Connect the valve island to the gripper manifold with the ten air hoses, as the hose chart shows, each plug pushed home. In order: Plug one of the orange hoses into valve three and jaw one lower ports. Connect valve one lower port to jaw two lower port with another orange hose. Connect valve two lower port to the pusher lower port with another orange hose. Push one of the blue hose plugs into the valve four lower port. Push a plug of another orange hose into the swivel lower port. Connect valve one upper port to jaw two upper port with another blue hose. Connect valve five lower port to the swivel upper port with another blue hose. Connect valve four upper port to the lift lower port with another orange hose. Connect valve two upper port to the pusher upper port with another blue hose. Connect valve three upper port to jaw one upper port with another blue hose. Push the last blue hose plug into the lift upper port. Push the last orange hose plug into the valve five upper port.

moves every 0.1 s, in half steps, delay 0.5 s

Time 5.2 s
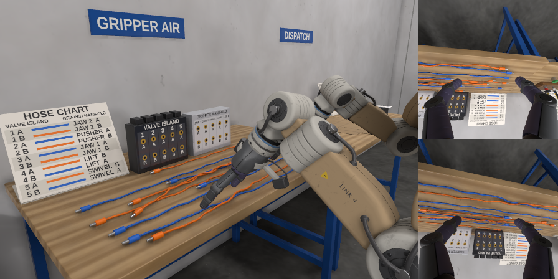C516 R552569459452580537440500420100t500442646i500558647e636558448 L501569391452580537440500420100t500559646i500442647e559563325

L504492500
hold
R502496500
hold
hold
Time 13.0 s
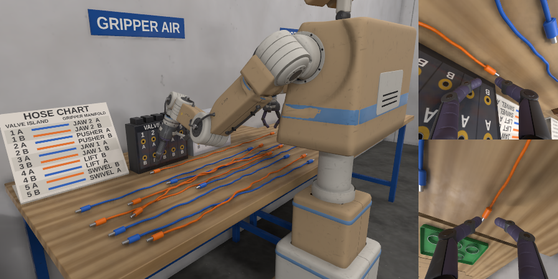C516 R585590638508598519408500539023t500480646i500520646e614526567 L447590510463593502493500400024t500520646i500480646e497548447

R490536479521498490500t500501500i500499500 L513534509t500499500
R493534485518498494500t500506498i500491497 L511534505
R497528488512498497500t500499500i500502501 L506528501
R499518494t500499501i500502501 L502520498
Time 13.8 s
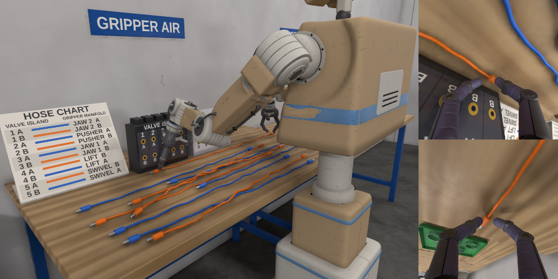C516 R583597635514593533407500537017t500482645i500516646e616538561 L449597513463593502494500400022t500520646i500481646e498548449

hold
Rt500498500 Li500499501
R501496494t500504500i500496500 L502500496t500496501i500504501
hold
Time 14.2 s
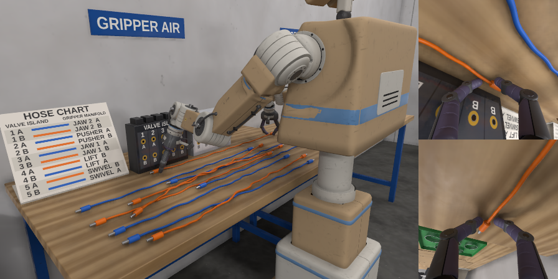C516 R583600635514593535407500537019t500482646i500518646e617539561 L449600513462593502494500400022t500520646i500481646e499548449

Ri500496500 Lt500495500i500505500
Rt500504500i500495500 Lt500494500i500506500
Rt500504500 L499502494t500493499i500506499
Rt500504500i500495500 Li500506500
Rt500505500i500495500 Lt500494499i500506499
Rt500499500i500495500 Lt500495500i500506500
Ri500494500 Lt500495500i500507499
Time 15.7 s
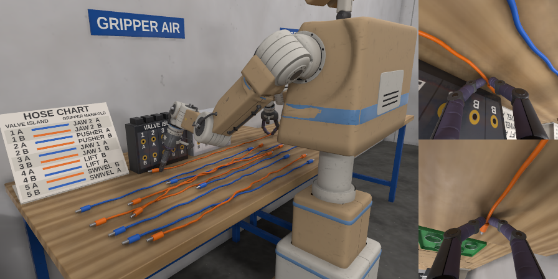C516 R583599635514593535407500537004t500487646i500508648e617539561 L449599513462593503494500400004t500508647i500487648e499548449

hold
L499502494
hold
hold
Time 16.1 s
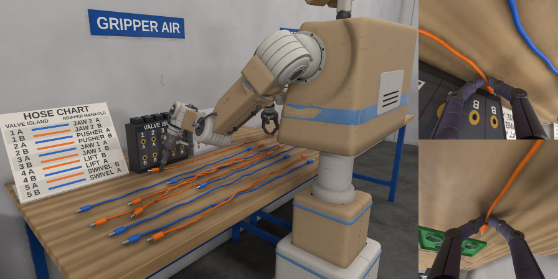C516 R583599635514593535407500537003t500487647i500506648e617539561 L449599513462593503494500400002t500506647i500488647e499548449

R501482494 L503492492
R501464488500498500500 L507482489
R491452469502492500500 L507466485t500487494i500521491
R483454443502482500500t500509497i500487494 L506460477500504502500t500491496i500515494
R472466414504470500500t500510496i500486493 L505462461500510504500t500492496i500514494
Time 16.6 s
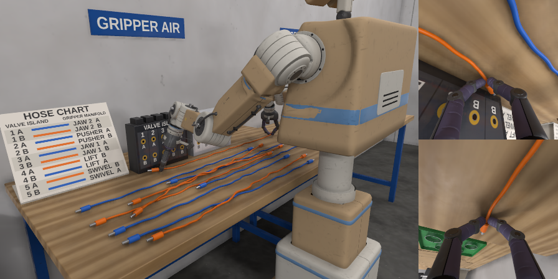C516 R583599635514593535407500537002t500487647i500506648e617539561 L449599513462593502494500400001t500506647i500488647e499548449

R464478395504458498500i500484493 L505468445500518504500t500490495i500516493
R459486383506450497500t500511495i500483492 L508478431501522506500t500489494i500518492
R459488383506448499500t500512495i500482491 L511484425501524506500t500487494i500520491
R460490387504454500500t500513494i500481490 L513488426501520506500t500486493i500522490
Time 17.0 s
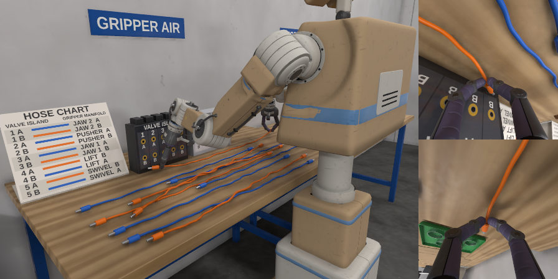C516 R581593631512592536406500533002t500488647i500506648e619542559 L450595512462593502494500400001t500506647i500488648e499549447

R462492397502464498500t500514494i500479489 L512490433498512504500t500485493i500524489
R468494415500480498500t500515493i500478488 L509494445498506502500t500485492
R474494434500492500500 L508494457i500523489
R486496461 L506496473t500487494i500520491
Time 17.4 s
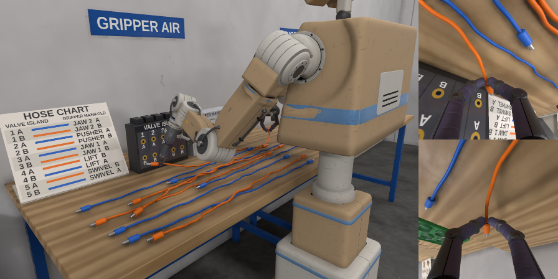C516 R574588609500591542400499502002t500488647i500506648e622556546 L452589500459591509480501402001t500506647i500488648e500556437

Rt500511495i500483492 Lt500490496i500515494
Rt500508497i500488495 Lt500492496i500513495
hold
hold
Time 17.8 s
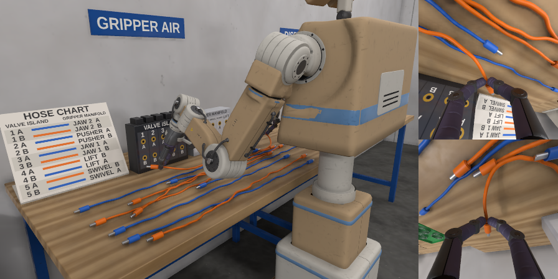C516 R566587589491590543402500480001t500488647i500506648e622564534 L454587487458590513472500404001t500507647i500489648e505564425

hold
L504496500
L504496502
hold
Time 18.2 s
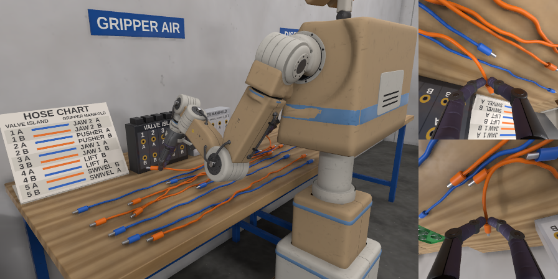C516 R565587586491590543402500480002t500488647i500506648e622565532 L454587485458590512472500404001t500507647i500489648e506565423

hold
hold
hold
hold
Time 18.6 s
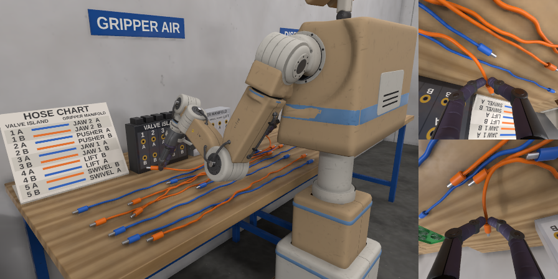C516 R565587586491590543402500480002t500488647i500506648e621565532 L455587485458590512472500404002t500507647i500489648e506565423

hold
B500501500
B501503500
B501504500
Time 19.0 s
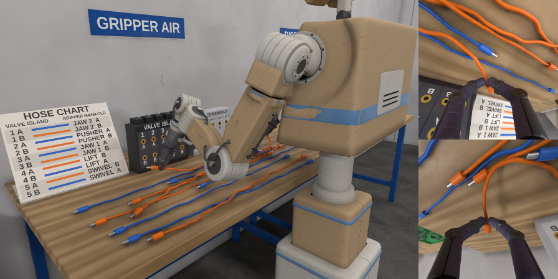C516 R565587586491590543402500480002t500488647i500506648e621565532 L455587485458590512472500404002t500507647i500489648e506565423

B500506500
B500507500
B501508500
Ri500488494 B501509500
B501510500
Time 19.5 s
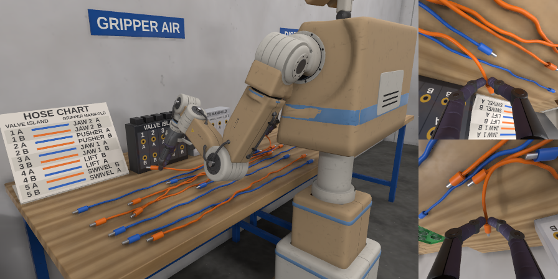C516 R564587586491590543402500480002t500488647i500506648e621565532 L454587485458590512472500404002t500507647i500489648e506565423

B501510499
B501510499
B501510500
B501510500
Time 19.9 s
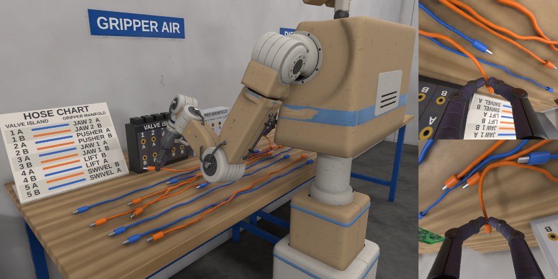C516 R562587584491590543402500480002t500488647i500506648e619565530 L452587483458590512472500404002t500507647i500489648e504565421

B500510500
B500510500
B501509500
B501508500
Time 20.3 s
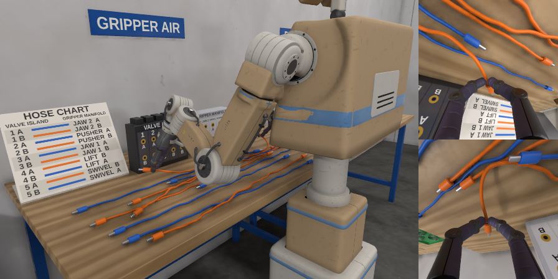C516 R558587581491590543402500480002t500488647i500506648e615565527 L448587480458590512472500404002t500507647i500489648e500565419

B500507500
B500505500
B501504500
hold
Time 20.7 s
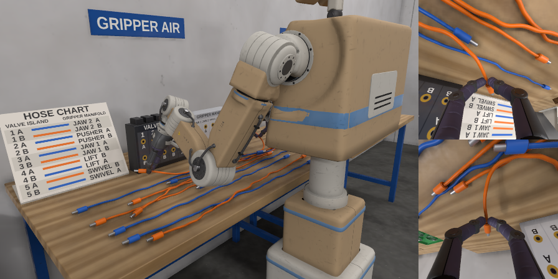C516 R555587578491590543402500480002t500488647i500506648e612565525 L445587478458590512472500404002t500507647i500489648e497565416

hold
B500501500
B500503500
B500504500
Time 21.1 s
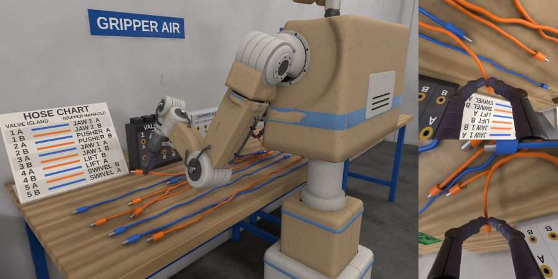C516 R553587577491590543402500480002t500488647i500506648e610565523 L443587476458590512472500404002t500507647i500489648e495565415

B500506500
B500507500
B501508499
B501509499
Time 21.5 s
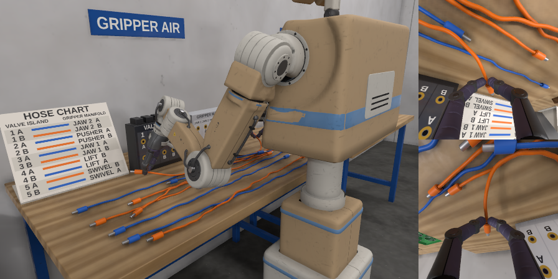C516 R552587577491590543402500480002t500488647i500506648e609565522 L442587476458590512472500404002t500507647i500489648e494565414

B501510500
B501510500
B501510500
B501510500
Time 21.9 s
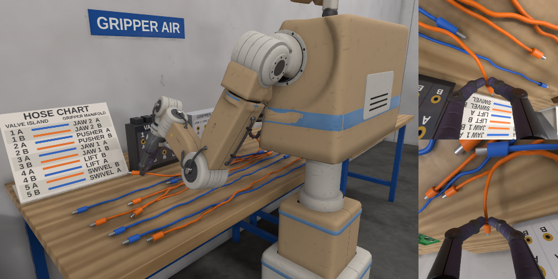C516 R550587575491590543402500480002t500488647i500506648e607565521 L440587474458590512472500404002t500507647i500489648e492565413

B501510500
B500509500
B500507500
B501506500
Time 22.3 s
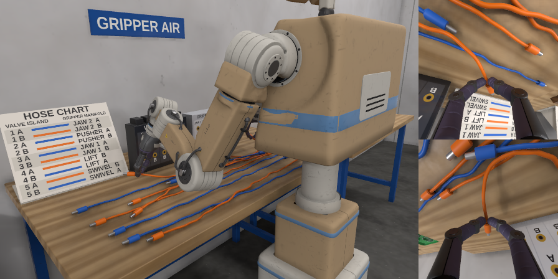C516 R547587572491590543402500480002t500488647i500506648e604565518 L437587472458590512472500404002t500507647i500489648e489565410

B501505500
hold
hold
hold
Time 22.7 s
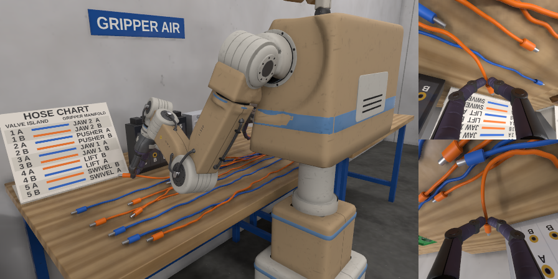C516 R544587570491590543402500480002t500488647i500506648e601565516 L434587469458590512472500404002t500507647i500489648e486565408

hold
hold
hold
hold
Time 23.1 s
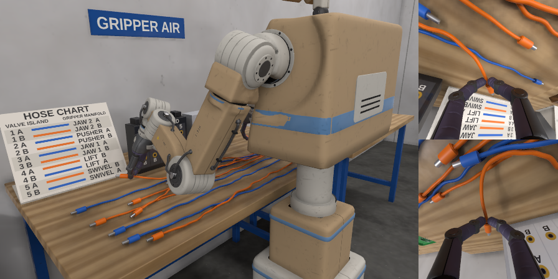C516 R543587569491590543402500480002t500488647i500506648e599565515 L432587468458590512472500404002t500507647i500489648e484565407

hold
Re507498509
hold
R493496493e505496514 L511496507
R478492480500498500500e495492512 L522492522500502500500
R461490467500494500500 L536490537500508500500
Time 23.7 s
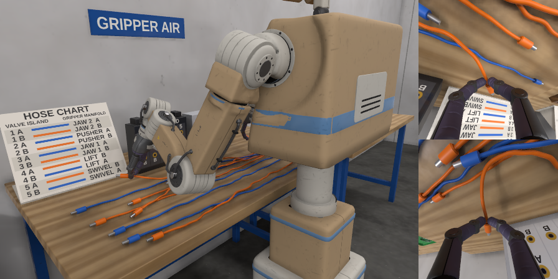C516 R543587569491590543402500480002t500488647i500506648e599565515 L432587468458590512472500404002t500507647i500489648e484565407

R448490459498486500500 L549488548500514498500
R437488448496476498500 L560486561498522496500
R424484439494466499500 L569484574497532494500
R416482433494460499500 L576482579497540492500
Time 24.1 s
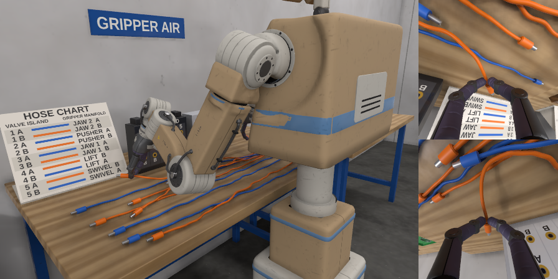C516 R542587569491590543402500480002t500488647i500506648e601564516 L433587469458590512472500404002t500507647i500489648e484565407

R413482432494456497500t500509496i500487494 L578482581497544492500
R414486436494458497500t500508497i500488495 L574484584497542494500
R415492448494464499500 L564490583498534496500
R423500471496474500500t500509497i500487494 L541498577500524496500
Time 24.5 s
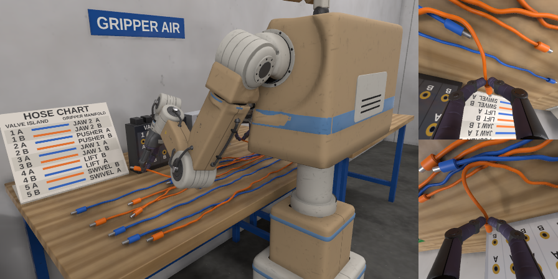C516 R531585560488590541405501470002t500488647i500506648e595563516 L443585480460590515463499407002t500507647i500489648e485563414

R437510496498484500500t500510496i500485493 L512510565500516498500t500490496i500514494
R455514512t500512495i500483491 L492514549502508498500t500489495i500516493
R474514518t500513494i500481490 L485514530t500488494i500517492
R487508513t500514494i500479489 L487508513502500500500t500487494i500519491
